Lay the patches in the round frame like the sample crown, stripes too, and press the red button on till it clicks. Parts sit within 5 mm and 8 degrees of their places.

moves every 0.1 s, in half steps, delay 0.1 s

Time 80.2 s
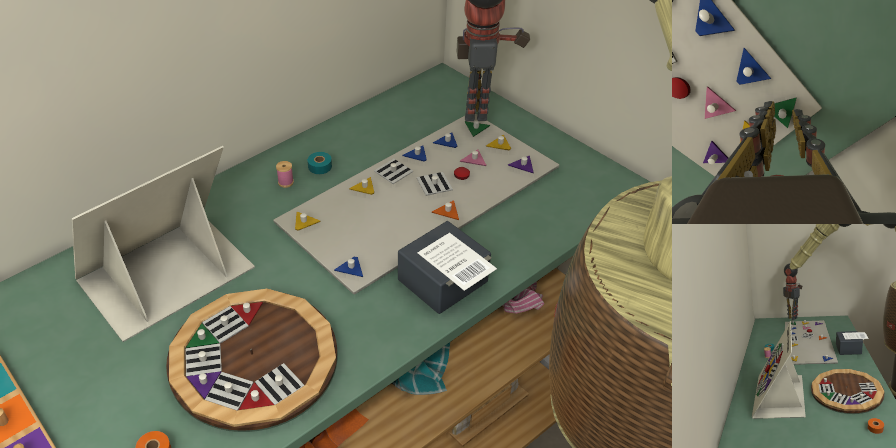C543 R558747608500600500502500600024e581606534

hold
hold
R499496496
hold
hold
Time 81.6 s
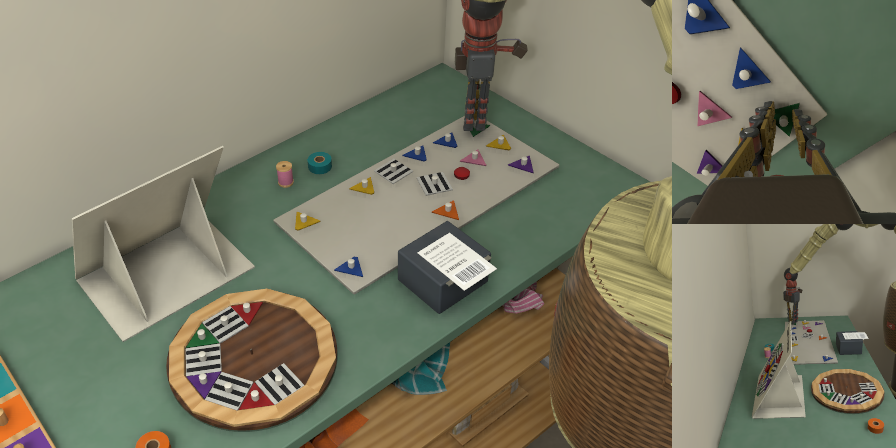C543 R558753608500600500502500600024e580611535

hold
hold
hold
hold
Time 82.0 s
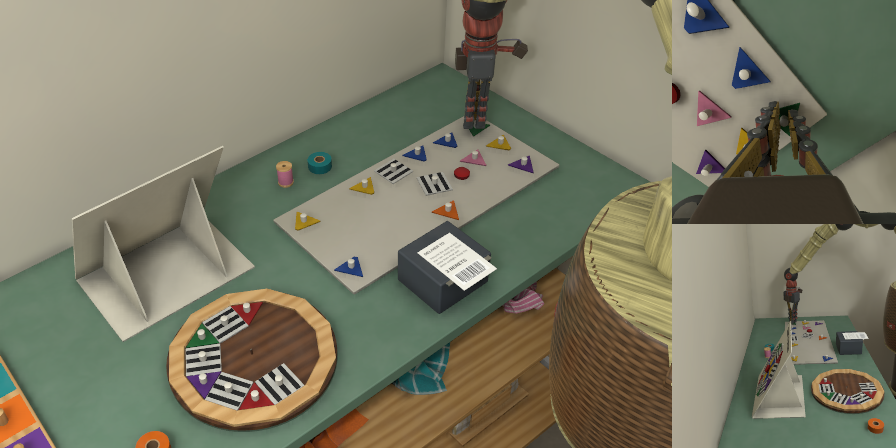C543 R558753608500600500502500600011e580611535

R499484496
R498470494500500500504
R493456487
R485454475500498500500
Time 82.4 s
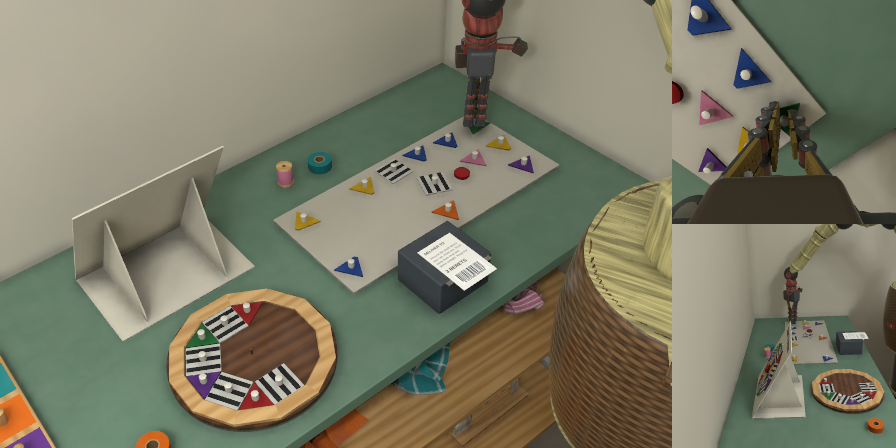C543 R557750607500600500502500600011e580606534

R464456451500496500500
R445464425499494498500
R429478405499492498500
R423490394500490500500
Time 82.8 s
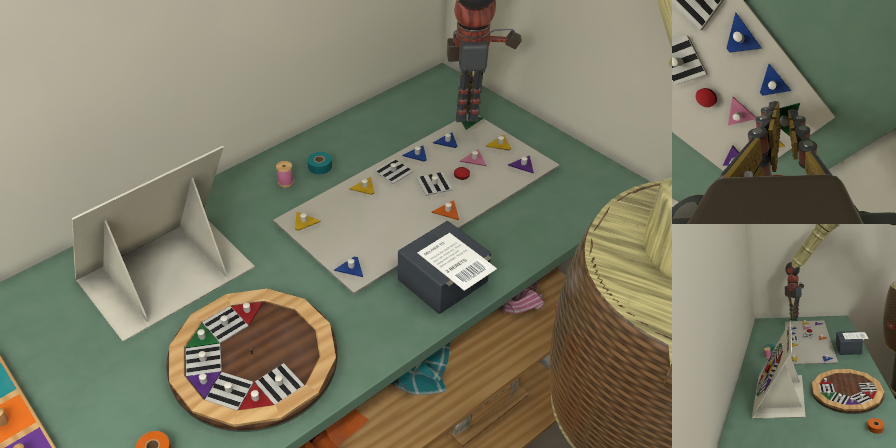C543 R549742596500600501498499600011e574596526

R422498390498490501500
R425498389498490501500
R427496389498490501500
R427496387499490502500
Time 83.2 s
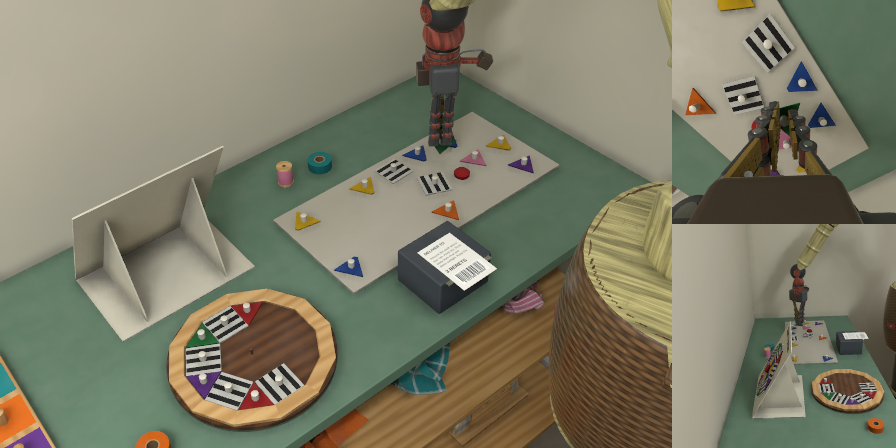C543 R532742573501600501491499600011e563590515

R427496387499490502500
R430498384498490501500
R433496385498490501500
R433496385498490501500
